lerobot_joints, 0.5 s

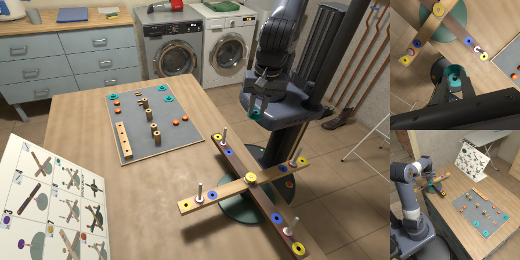R joints -45 18 92 0 70 -17, 337 274 235, 0 -1 -100, 88 -47 1, 23. Torso joints 533. Base. Camera 704 704 636, -27 -69 -67, -94 35 2
{"j1.pos": -44.8, "j2.pos": 18.0, "j3.pos": 92.3, "j4.pos": -0.5, "j5.pos": 69.8, "j6.pos": -17.2, "grip.pos": 21, "t1.pos": 533.0, "forward.pos": 0.0, "left.pos": 0.0, "turn_left.pos": 0.0}

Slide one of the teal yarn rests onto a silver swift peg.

{"j1.pos": -60.7, "j2.pos": 22.1, "j3.pos": 84.7, "j4.pos": 0.1, "j5.pos": 73.2, "j6.pos": -22.2, "grip.pos": 0, "t1.pos": 533.0, "forward.pos": 0.0, "left.pos": 0.0, "turn_left.pos": 0.0}
